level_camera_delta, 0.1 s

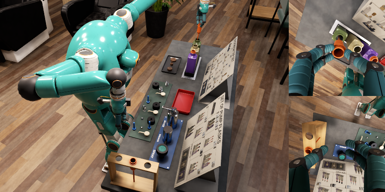R -97 774 666, 0 100 0, 4 0 100, 36, tips 0 -27 145, 12 26 147, -12 26 147. L 379 765 1532, -2 100 5, 17 5 -98, 19, tips 0 23 145, 12 -13 146, -12 -13 146. Base. Camera 1866, 0 69 73, 100 0 0

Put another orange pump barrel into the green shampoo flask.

R500500500500500500499t500500500i500500500m500500500 L499539500499500500485t500490497i500509496m500510495 B500500500
